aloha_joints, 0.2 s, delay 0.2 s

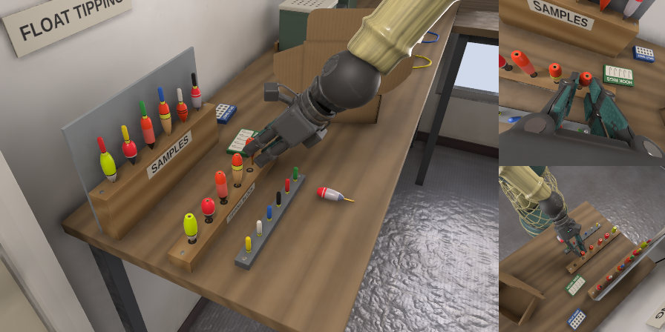R joints 146 16 10 116 -121 -22 115, 812 -258 887, 65 -8 -76, -13 -99 0, 21. Torso joints 487. Camera 603 321 1333, 30 -73 -62, -94 -35 -3
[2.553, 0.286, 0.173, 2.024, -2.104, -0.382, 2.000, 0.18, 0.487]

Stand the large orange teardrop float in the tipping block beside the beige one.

[2.518, 0.352, 0.223, 2.038, -2.238, -0.475, 2.078, 0.13, 0.488]
